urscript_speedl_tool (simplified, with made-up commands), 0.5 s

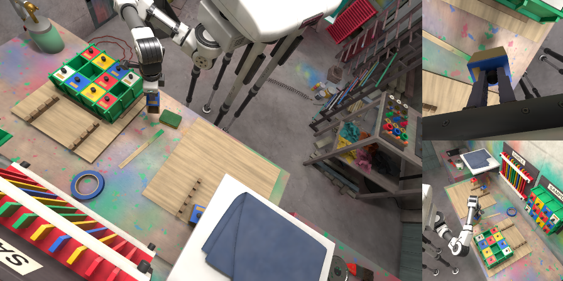R -82 674 440, -1 100 0, -7 0 100, 16. Base. Camera 1753, 21 91 36, 97 -22 0

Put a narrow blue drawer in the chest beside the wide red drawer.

speedl(in_tool([0.174, 0.090, -0.017, -0.01, 0.00, 0.72]), a=5)
rq_move(254)
set_base([0.000, 0.000, 0.000])
